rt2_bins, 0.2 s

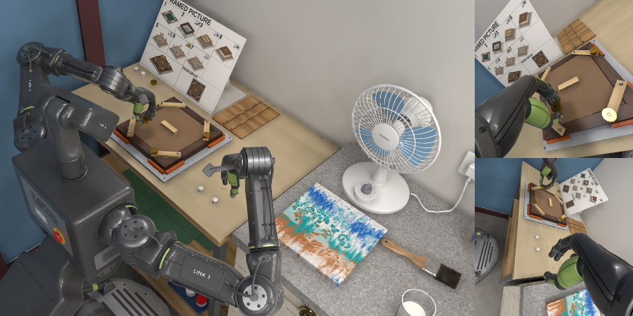R 331 -238 197, 0 0 -100, 49 87 0, 31, tips 15 24 124, 23 70 125, 6 70 125, -10 41 66, -21 39 59. L 392 206 113, 0 -1 -100, -99 -15 0, 18, tips 15 -29 124, 24 -61 125, 6 -62 125, -10 -42 56, -22 -41 51. Base. Camera -358 -825 1191, 55 46 -70, 70 -71 8

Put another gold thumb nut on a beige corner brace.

0 128 128 128 128 128 128 173 128 128 128 128 128 128 128 128 128 128 128 128 128 128 128 133 155 124 127 129 174 248 128 128 128 128 128 128 128 128 128 128 128 128 128 128 128 128 128 128
